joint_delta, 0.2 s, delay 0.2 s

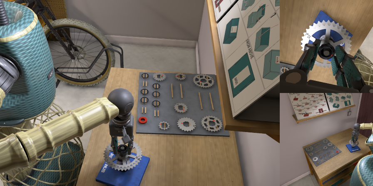R joints 128 66 57 120 104 85 -47, 611 -342 163, 0 -1 -100, -99 -12 0, 39. Torso joints 612. Camera 766 -997 1044, -10 73 -67, 99 15 1

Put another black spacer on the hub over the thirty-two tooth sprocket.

R489500492504487486503490
